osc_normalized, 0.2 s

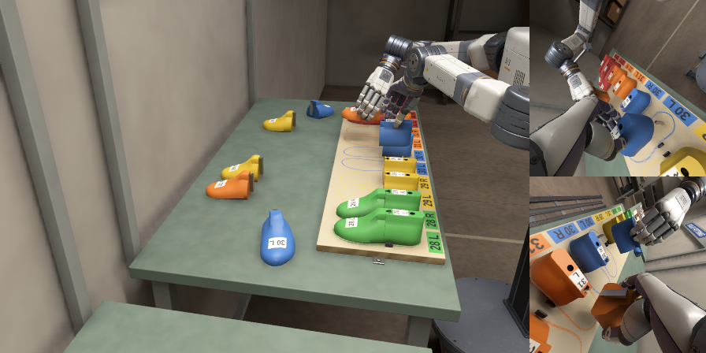R 484 -159 98, 47 -8 -88, 18 98 0, 68, tips 15 6 125, 21 90 125, 3 89 125, -12 82 122, -28 83 109. L 440 41 137, 34 -6 -94, 23 97 3, 21, tips 16 -31 124, 22 -67 125, 4 -67 125, -12 -63 121, -28 -65 109. Base. Camera 743 1254 585, 5 -89 -45, -100 -4 -2

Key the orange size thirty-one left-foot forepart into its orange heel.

[-0.046, 0.006, -0.065, 0.000, 0.000, 0.000, -0.11, 0.000, 0.000, 0.000, 0.000, 0.000, 0.000, 0.000, 0.000, 0.000, 0.000, 0.000, 0.000, 0.000, 0.000, 0.000, -0.086, -0.011, -0.117, 0.000, 0.000, 0.000, 0.88, 0.000, 0.000, 0.000, 0.000, 0.000, 0.000, 0.000, 0.000, 0.000, 0.000, 0.000, 0.000, 0.000, 0.000, 0.000, 0.000, 0.000, 0.000]
